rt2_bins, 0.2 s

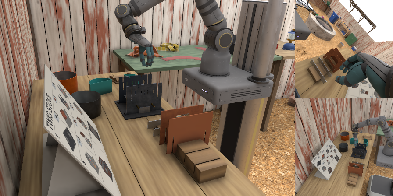R 438 83 243, -4 19 -98, -24 95 20, 20, tips 13 23 104, 18 55 105, 3 56 105. Base. Camera 761 909 497, -34 -85 -41, -93 36 3

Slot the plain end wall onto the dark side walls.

0 128 129 128 128 128 128 191 128 128 128 128 128 128 128 128 128 107 168 128
